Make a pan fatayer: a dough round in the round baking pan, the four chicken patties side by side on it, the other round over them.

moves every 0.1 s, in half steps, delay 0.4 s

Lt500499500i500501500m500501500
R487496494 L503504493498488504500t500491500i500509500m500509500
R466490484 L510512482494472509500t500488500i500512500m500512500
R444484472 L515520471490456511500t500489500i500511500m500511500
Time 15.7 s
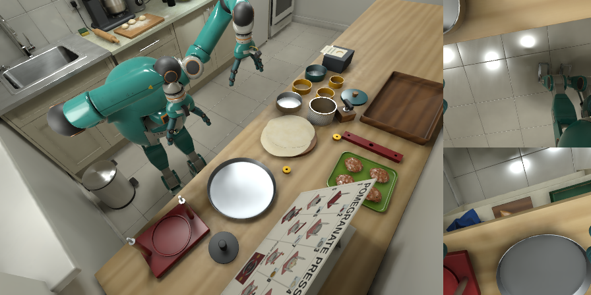C551 R454639383499600500582501558126t500425646i512574647m488574647e384593361 L507637455500600500418500443126t500575645i512426647m488426647e497593528

R427478464 L518524465486446511500t500492500i500511500m500511500
R418476460500500500500e416494476 L518526465483442511500t500493500i500511500m500511500
R415476460e412496481 L518526465482442509500t500494500i500511500m500511500
R415476460500500500500e414500484 L518526465481442507500t500494500i500511500m500511500e497504507
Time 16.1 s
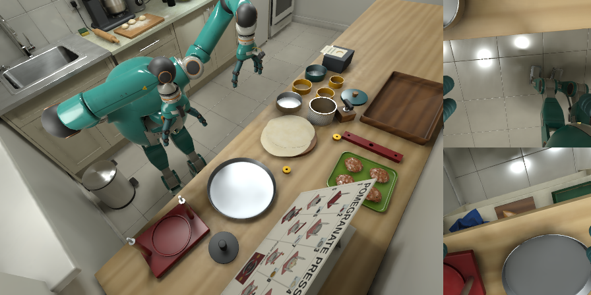C551 R449637381499600500582501558126t500425646i512574647m488574647e380593359 L509639453496600497426495433112t500565646i512436647m488436647e498593528

R418476460e419506488 L518526465480442506500t500494500i500511500m500511500e499508510
R418474460e421506491 L518524465479440504500t500493500i500511500m500511500e490496511
R419476462e424508496 L516526466479442501500t500492500i500511500m500511500e491496508
R428480465 L515526464478442500500t500491500i500512500m500512500e495502508
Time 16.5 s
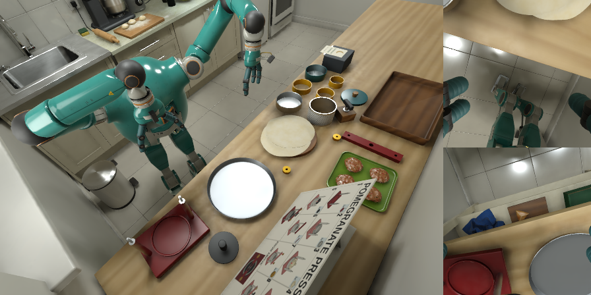C551 R431632372500600500582500558126t500425646i512574647m488574647e363592354 L512645445493598482461481410090t500557646i512449647m488449647e497592527

R444484472 L514528463479442497500t500491500i500512500m500512500e502504503
R468490483 L515530467480442494500t500491500i500511500m500511500e503502498
R487496494 L511532472481442493500t500490500i500506500m500506500e504498491
L509532477484448494500t500489500i500504500m500504500e509498487
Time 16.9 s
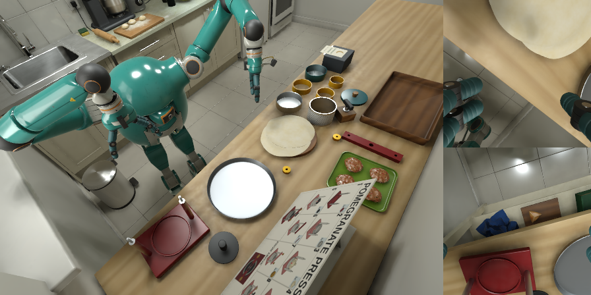C551 R414627364500600500582500558126t500425646i512574647m488574647e346593352 L516650437501594466503466406069t500548646i512462647m488462647e497593529

L506528484487460494500t500488500e508496483
L504520491491474496500t500491498i500508498m500508498e504494488
L501508497496488498500t500496500i500501500m500501500
L500500500t500498500i500499500m500499500
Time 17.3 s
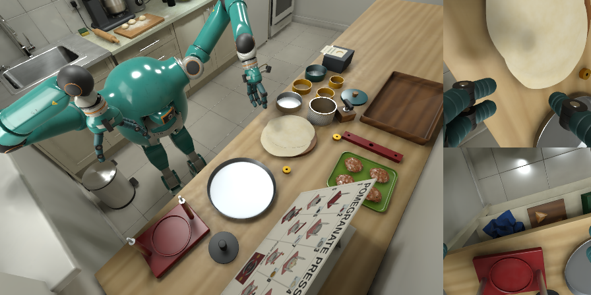C551 R408625361500600500582500558126t500425646i512574647m488574647e339595353 L519657429522588457539452421046t500537646i512473647m488473647e497593528

hold
hold
L503518493
L506544484
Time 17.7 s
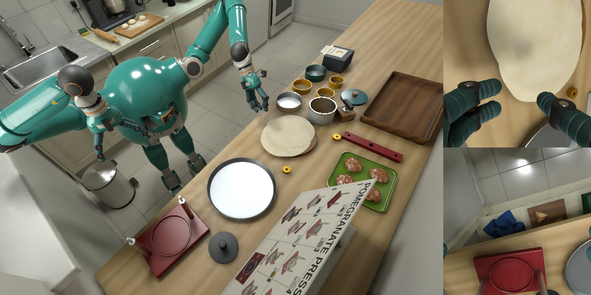C551 R408625361500600500582500558126t500425646i512574647m488574647e339595353 L520660428531585457549447431033t500527645i512477646m488477646e498592526

L511566476
L511576472e562562467
L508572479e559570477
L505556490500500500500
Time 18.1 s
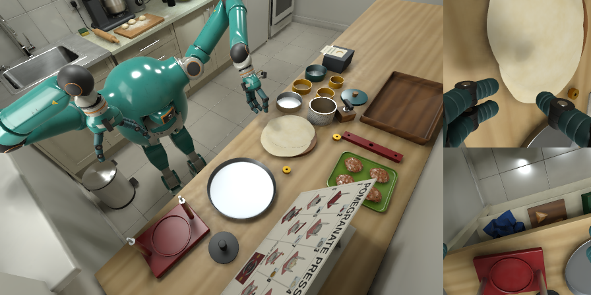C551 R407625361500600500582500558126t500425646i512574647m488574647e339595353 L520662427531585457549447431034t500526646i512475647m488475647e499593525

L502534496
hold
hold
hold
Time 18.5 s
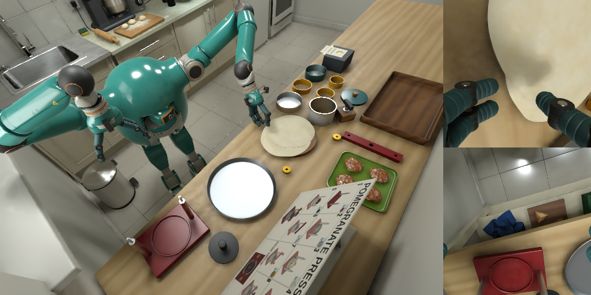C551 R408625361500600500582500558126t500425646i512574647m488574647e339595353 L523677422531585457550447431034t500526646i512475647m488475647e511604519

hold
L500502500
L500506500
L500508500
L500510500
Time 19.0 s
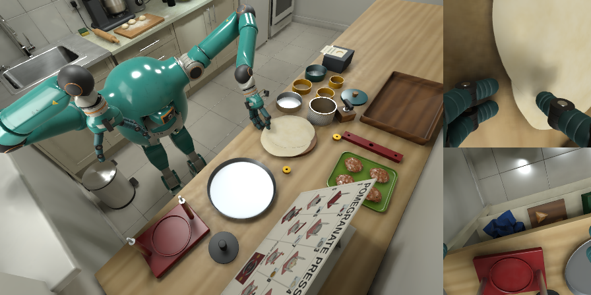C551 R408625361500600500582500558126t500425646i512574647m488574647e339595353 L523680422531585457549447431034t500526646i512475647m488475647e512606517

L500512500
L500498500
hold
hold
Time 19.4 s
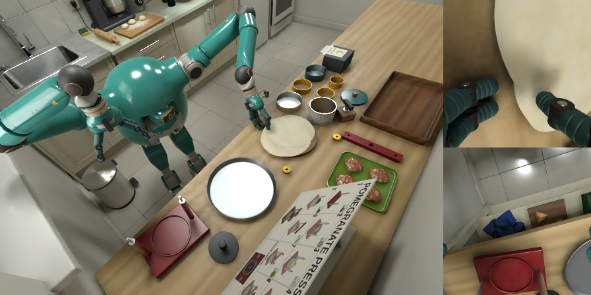C551 R408625361500600500582500558126t500425646i512574647m488574647e339595353 L523681422531585457549447431034t500526646i512475647m488475646e512606517

hold
hold
hold
L512500497500502500500
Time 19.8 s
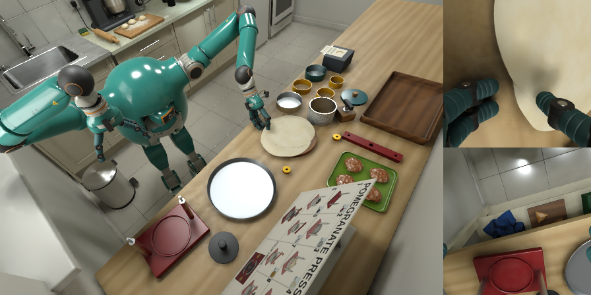C551 R408625361500600500582500558126t500425646i512574647m488574647e339595353 L523681422531585457550447431034t500526646i512475647m488475647e512606516

L526500495
L533500503
L531498511e500508514
L527498516e490490514
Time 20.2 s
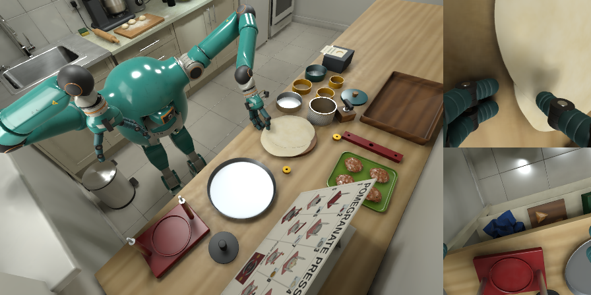C551 R408625361500600500582500558126t500425646i512574647m488574647e339595353 L523681422531585457549447431034t500526646i512475647m488475647e513606516

L527498520500504500500e479472511
L526498522500508500500
L527496520500512500500
L529494519500516500500
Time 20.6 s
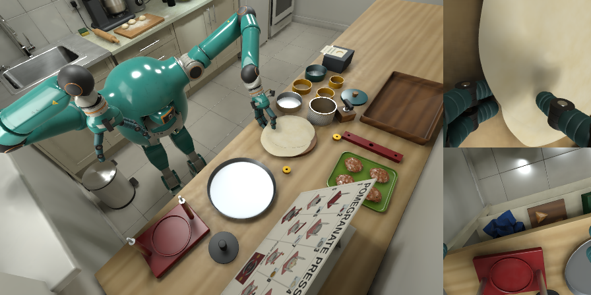C551 R408625361500600500582500558126t500425646i512574647m488574647e339595353 L529681422530585457549447431034t500526646i512475647m488475647e513608518

L530490517500520500500
L526486514499518498500
L519486511499516498500
L510490508
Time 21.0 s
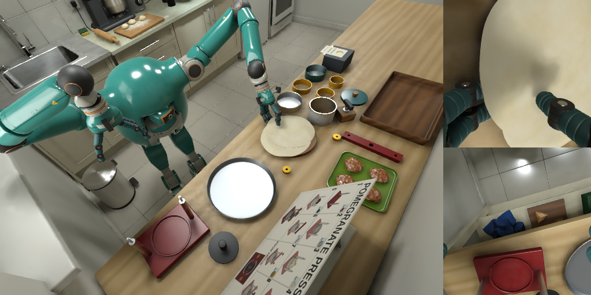C551 R408625361500600500582500558126t500425646i512574647m488574647e339595353 L535681427527585455544447427034t500526646i512475647m488475647e508601521

hold
hold
hold
L499498503t500494500i500505500m500505500
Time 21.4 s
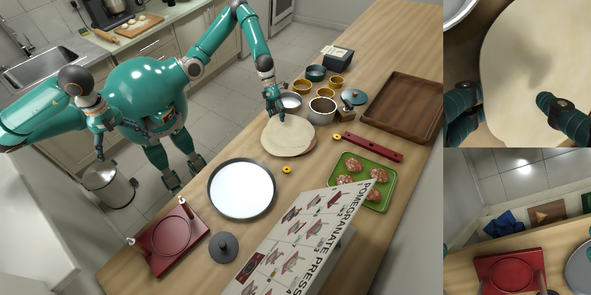C551 R408625361500600500582500558126t500425646i512574647m488574647e339595353 L539678429521585451534447423034t500526646i512475647m488475647e505599523

L499496506
L497494507t500494500i500505500m500505500
L497494507t500494500i500505500m500505500
L497494507t500494500i500505500m500505500
L497494507t500494500i500505500m500505500
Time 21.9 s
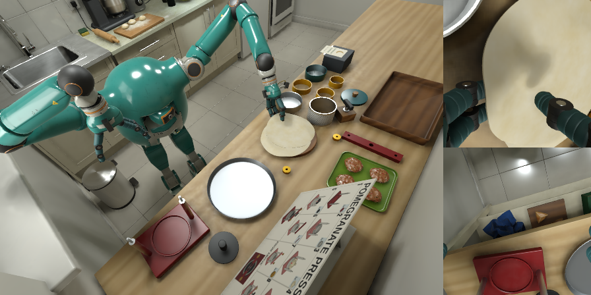C551 R408625361500600500582500558126t500425646i512574647m488574647e339595353 L539677430521585451534447422029t500523646i512477647m488477647e505599524

Lt500494500i500505500m500505500
L500498500t500494500i500505500m500505500
L501498497t500494500i500505500m500505500
L501496497t500494500i500505500m500505500
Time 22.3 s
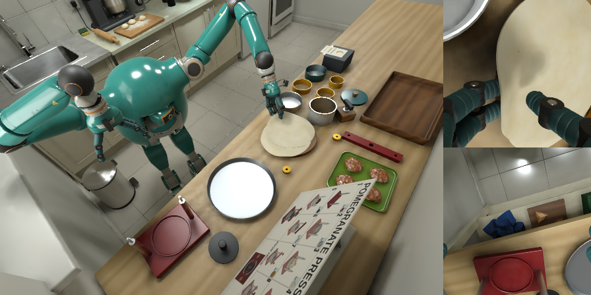C551 R408625361500600500582500558126t500425646i512574647m488574647e339595353 L539676431521585451534447422018t500517646i512482647m488482647e503597524

Lt500494500i500505500m500505500
L500496500t500494500i500506500m500505500
Lt500495500i500506500m500506500
L501494497i500506499m500506499
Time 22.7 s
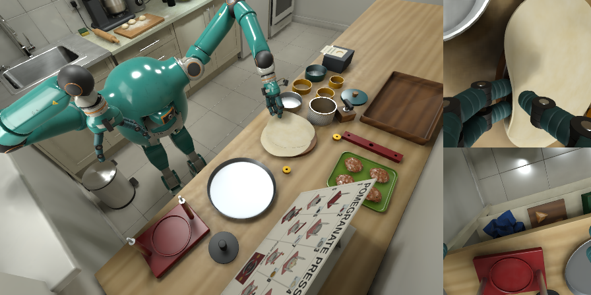C551 R408625361500600500582500558126t500425646i512574647m488574647e339595353 L539676431521585451534447422004t500509646i512488647m488488647e503597525

L504478491t500497499i500508499m500507499
L506462484t500494497i500505498m500504498
L509446480t500491496i500507497m500507497
L512436474
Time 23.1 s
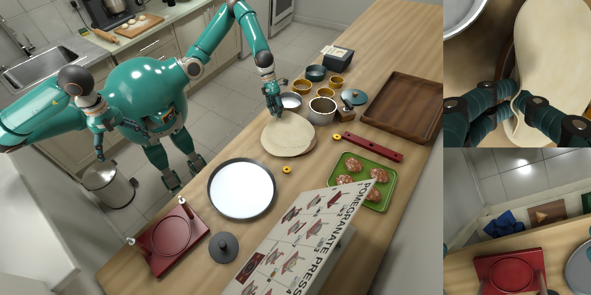C551 R408625361500600500582500558126t500425646i512574647m488574647e339595353 L539675431521585451534447422000t500505647i512492648m488492648e502597525

L514428463
L516426454500502500500
L517434460e538534474
L516444469500500500500e510492467
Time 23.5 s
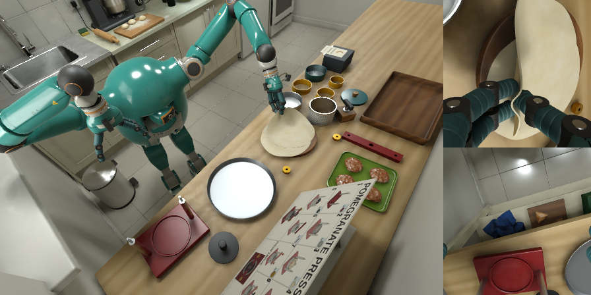C551 R408625361500600500582500558126t500425646i512574647m488574647e339595353 L540666428521585451534447422000t500505647i512493648m488493648e503597525

L512448471
L511440462
L518428450
L520424449
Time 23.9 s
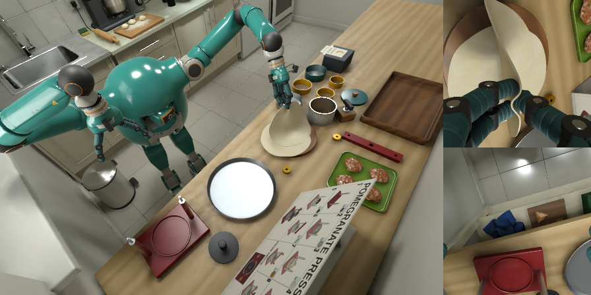C551 R408625361500600500582500558126t500425646i512574647m488574647e339595353 L544651420521585451534447422000t500505647i512493648m488493648e510604521

L517428456
L510434463
L501442471e492488462
L474456481e499498487
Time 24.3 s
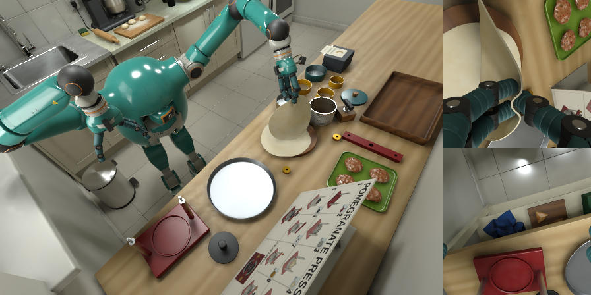C551 R408625361500600500582500558126t500425646i512574647m488574647e339594353 L547639413521585452534447422000t500505647i512493648m488493648e506594510

L440472488e494496509
L411486491e492494521
L398492492e493494523
L401494494e489490516
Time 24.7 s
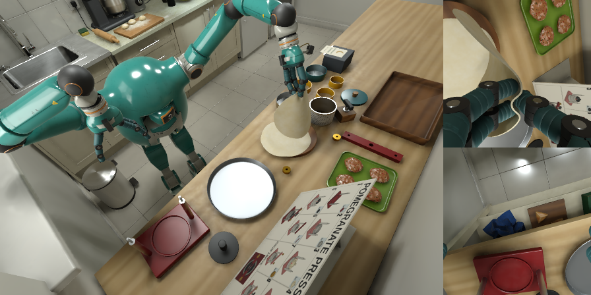C551 R408625361500600500582500558126t500425646i512574647m488574647e339595353 L548624405521585452534447422000t500505647i512493648m488493648e503588499

L411496495
L429498496
L443498496e498500501
L466498498e508506497
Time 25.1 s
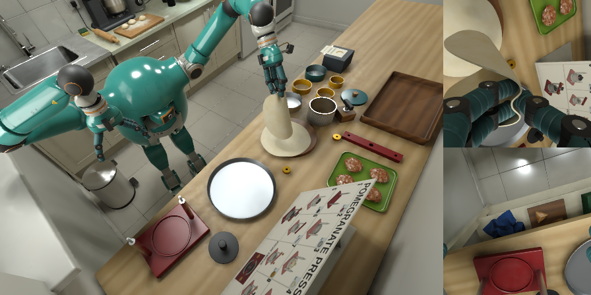C551 R408625361500600500582500558126t500425646i512574647m488574647e339594353 L529621403522585451534447422000t500505647i512493648m488493648e502587502

hold
L499500498501502502500
L500502500
hold
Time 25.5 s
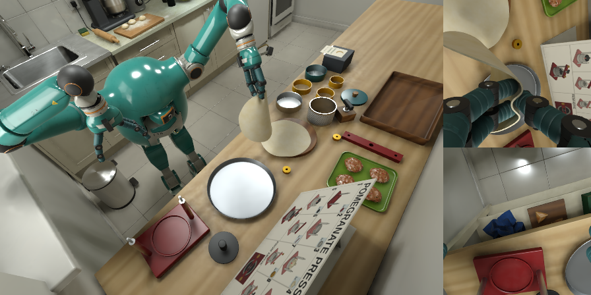C551 R407625361500600500582500558126t500425646i512574647m488574647e339595353 L515620402522585451534447422000t500505647i512493648m488493648e499584503

B500501499
B501504494
B502508487
B504512479
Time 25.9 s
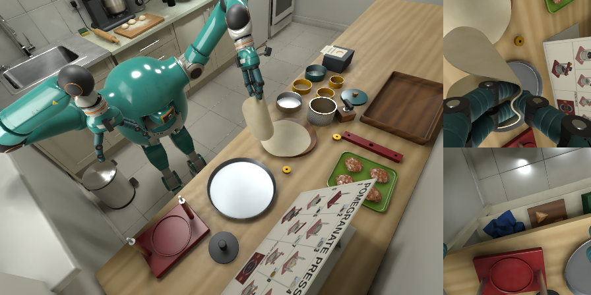C551 R408625361500600500582500558126t500425646i512574647m488574647e339594353 L514620402521585452533447422000t500505647i512493648m488493648e500585503

B505516472
B506520465
B507524459
B509528453
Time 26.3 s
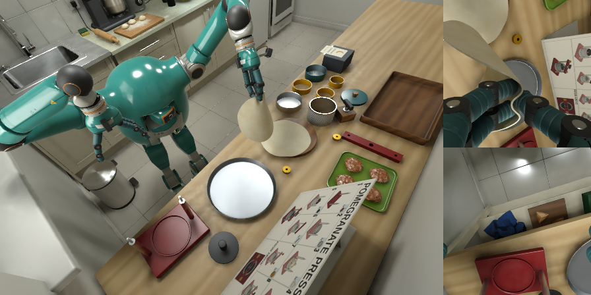C551 R407625361500600500583500555126t500425646i512574647m488574647e338594354 L515620400520585451531447421000t500505647i512493648m488493648e502585502

B510531448
B510533444
B511534441
B512536438
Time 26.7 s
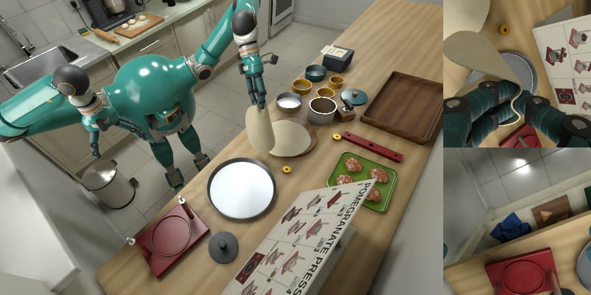C551 R404625363500600500589500546126t500425646i512574647m488574647e335594362 L515620389514585449523447418000t500505647i512493648m488493648e513585492

B513537436
B513537435
B512537436
B512537436
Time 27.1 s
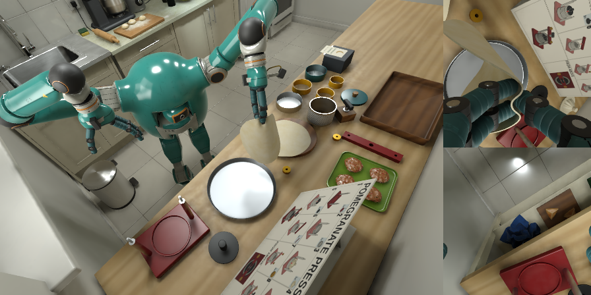C551 R400625365500600500595500530126t500425646i512574647m488574647e332595376 L514620372505585448508447415000t500505647i512493648m488493648e529585475

B512536437
B511534440
B511533444
B510530449
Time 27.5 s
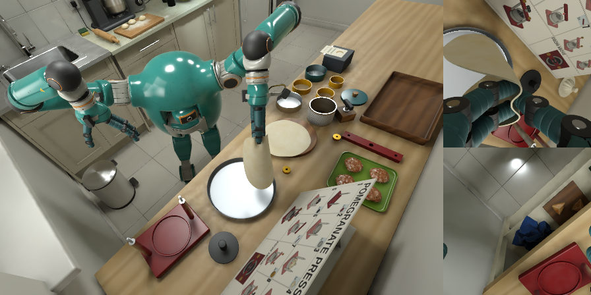C551 R396625369500600500599500511126t500425646i512574647m488574647e331595392 L509620353495585448492448415000t500505647i512493648m488493648e543585452

B509527453
B507524459
B506521465
B505516472
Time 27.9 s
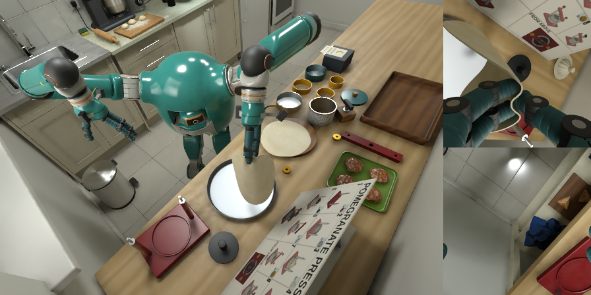C551 R393625373500600500600500494126t500425646i512574647m488574647e333595408 L502620338486585449477448418000t500505647i512493648m488493648e553585428

B503512479
B502508486
hold
hold
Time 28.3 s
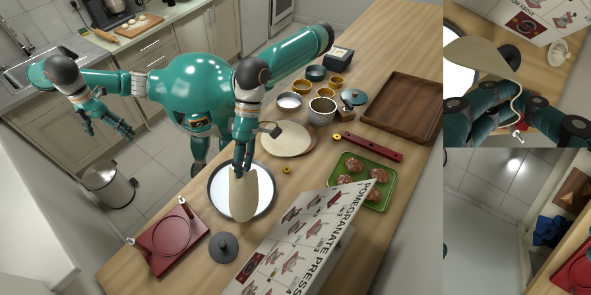C551 R391625376500600500598500482126t500425646i512574647m488574647e336595418 L495620328480585451468447421000t500505647i512493648m488493648e557585410

hold
hold
hold
hold
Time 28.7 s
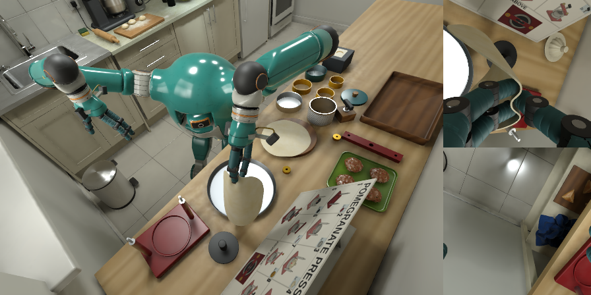C551 R391625377500600500598500479126t500425646i512574647m488574647e338594422 L493620325478585452465447422000t500505647i512493648m488493648e557585404

hold
hold
hold
L500478500500508500500
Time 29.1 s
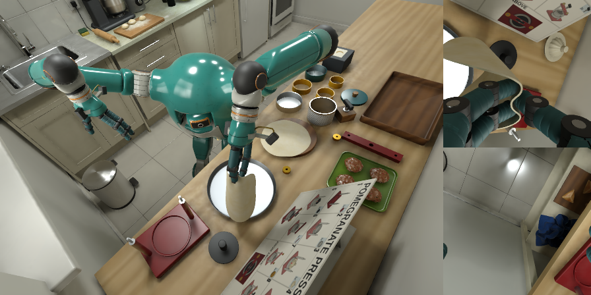C551 R391625377500600500598500479126t500425646i512574647m488574647e338594422 L493620325478585452465447422000t500505647i512493648m488493648e557585404

L500456500500518500500
L498434500500528500500
L495420503500534500500
L481420517500540500500
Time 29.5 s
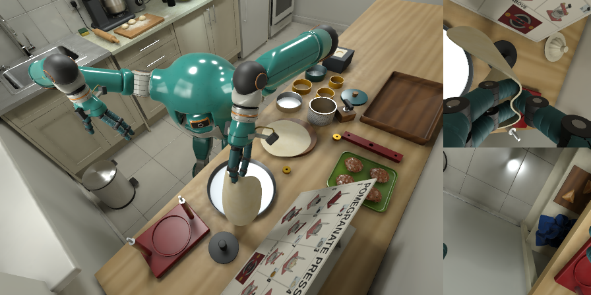C551 R391625377500600500598500479126t500425646i512574647m488574647e338594422 L493620325478585452464447423000t500505647i512493648m488493648e558585404

L464434532500546500500
L446464552500548500500
L434494564500548502500
L434528564500548502500
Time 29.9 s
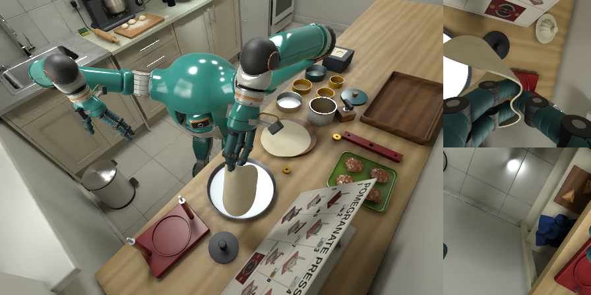C551 R391625377500600500598500479126t500425646i512574647m488574647e338594422 L492605326468585458449447432000t500505647i512493648m488493648e555584404

L444554555500548500500
L456578541502546500500
L468590531502542502500
L475586524500538502500
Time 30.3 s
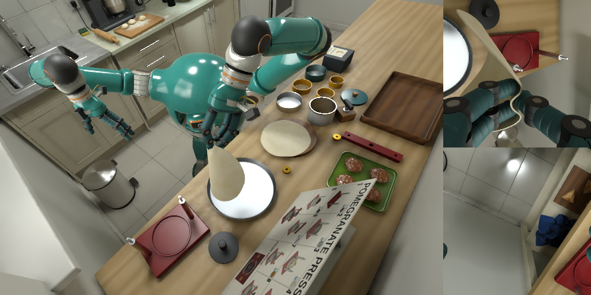C551 R391625377500600500598500479126t500425646i512574647m488574647e338594422 L480599338455585471428447454000t500505647i512493648m488493648e552582403

L480574521500532500500
L485558516500524500500
L490542510502518500500
L495522505502510500500
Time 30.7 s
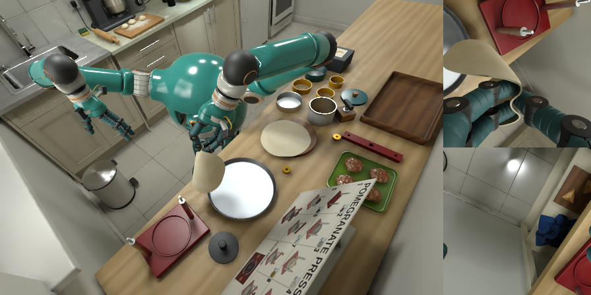C551 R391625377500600500598500479126t500425646i512574647m488574647e338594422 L471616347448585487418447480000t500505647i512493648m488493648e556587400

hold
hold
hold
hold
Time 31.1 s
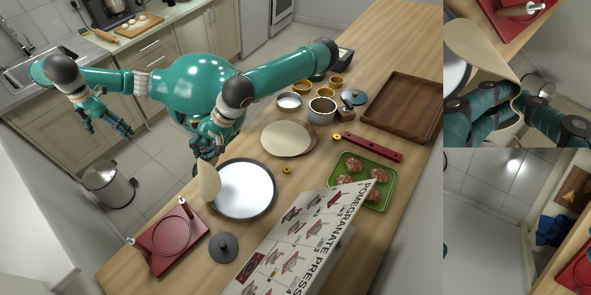C551 R391625377500600500598500479126t500425646i512574647m488574647e338594422 L468627350447585497415447494000t500505647i512493648m488493648e557590397

hold
hold
L500500500
hold
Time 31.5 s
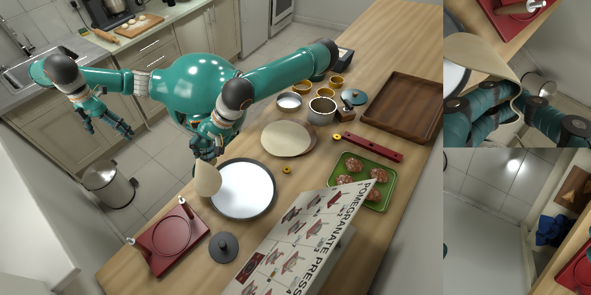C551 R391625377500600500598500479126t500425646i512574647m488574647e338594422 L468628350447585497415447494000t500505647i512493648m488493648e557590396

hold
hold
hold
L500524502
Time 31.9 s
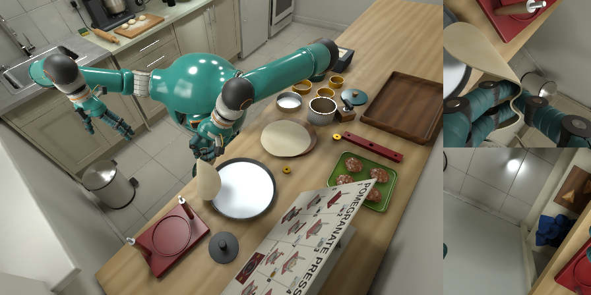C551 R391625377500600500598500479126t500425646i512574647m488574647e338594422 L468628350447585497415447494000t500505647i512493648m488493648e557590396

L504548503e517520495
L522556504
L540550503
L554542505
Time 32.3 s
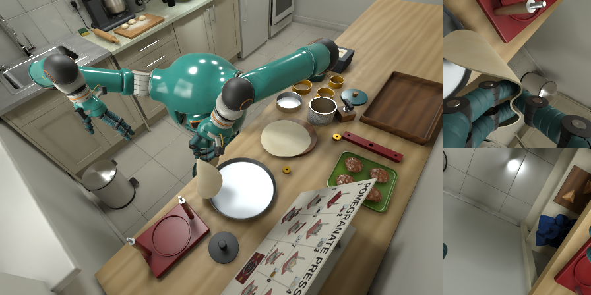C551 R391625377500600500598500479126t500425646i512574647m488574647e338594422 L468628350447585497415447494000t500505647i512493648m488493648e557590396

L560538506
L558540504
L554546503
L548552504
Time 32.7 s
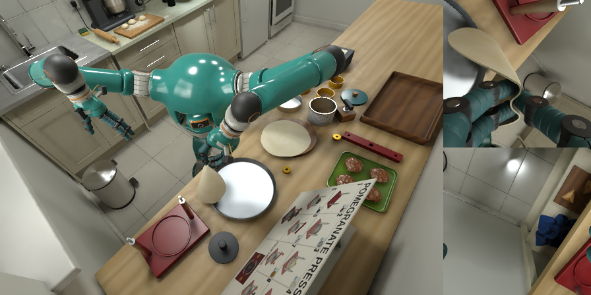C551 R391625377500600500598500479126t500425646i512574647m488574647e338595422 L473639351447585497415447494000t500505647i512493648m488493648e562595396

L544554504
L542556503
L540556503
L540556503
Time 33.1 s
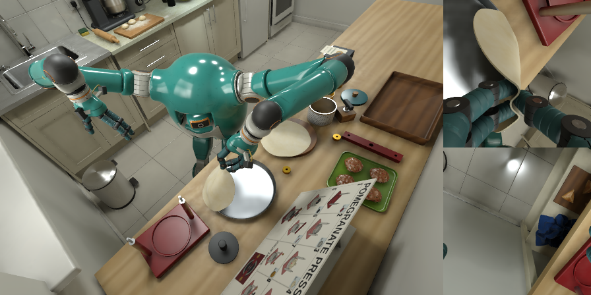C551 R391625377500600500598500479126t500425646i512574647m488574647e338595422 L485649352447585497416447494000t500505647i512493648m488493648e573605400

L540556503
L538552503
L538548505
L538542505
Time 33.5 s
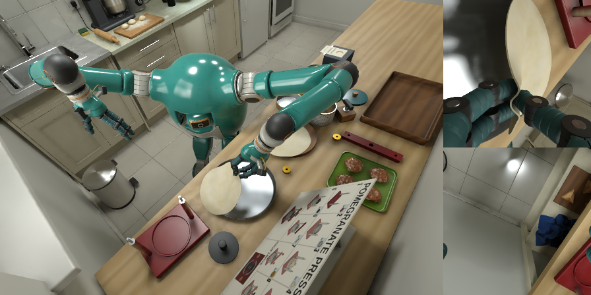C551 R391625377500600500598500479126t500425646i512574647m488574647e338595422 L494661352447585497416447494000t500505647i512493648m488493648e580614403

L538536503e516524523
L538526503e514522523
L536516502
L534510502
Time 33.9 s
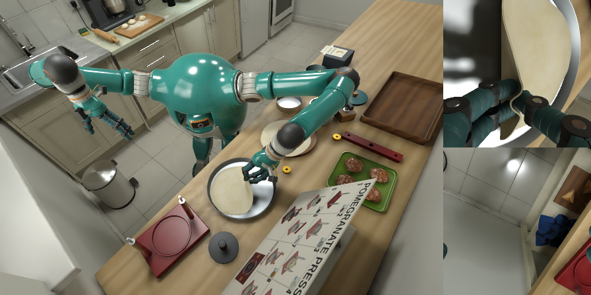C551 R391625377500600500598500479126t500425646i512574647m488574647e338595422 L503672353447585497416447494000t500505647i512493648m488493648e585622408

L530504501
L516500501
L504500501
L500500500
